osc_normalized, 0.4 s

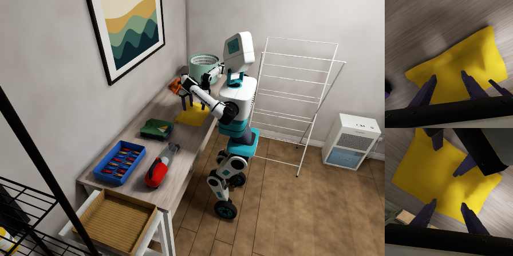R 341 -157 62, 9 3 -100, 42 -91 1, 72. L 443 -89 67, -10 3 -99, -34 -94 0, 72. Base. Camera -175 1373 1111, 29 -73 -62, -93 -37 0

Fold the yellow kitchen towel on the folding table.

[0.022, 0.167, -0.023, 0.015, -0.016, -0.404, -0.12, 0.065, -0.096, -0.035, 0.003, 0.018, 0.388, -0.13, 0.000, 0.000, 0.000]
